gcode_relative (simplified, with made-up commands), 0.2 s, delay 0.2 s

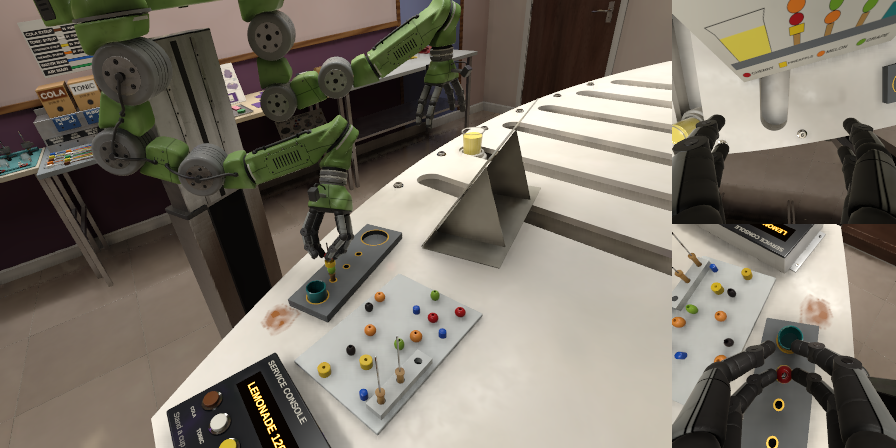R 413 -109 107, 11 -53 -84, -98 -20 0, 16, tips 18 -16 147, 18 16 146, -18 16 147, -18 -16 146. L 447 442 241, 0 0 -100, -28 -96 0, 126, tips 18 74 147, 18 -74 147, -18 -74 147, -18 74 147. Base. Camera 881 -604 595, -55 65 -52, 80 58 -14

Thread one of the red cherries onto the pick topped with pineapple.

T1 G91 G1 X-0.2 Y0.2 Z7.3 A0.0 B0.0 C0.0 S33.8
T1 M100 (middle) 0.0 3.3 1.0
T1 M100 (ring) 0.0 -2.4 0.3
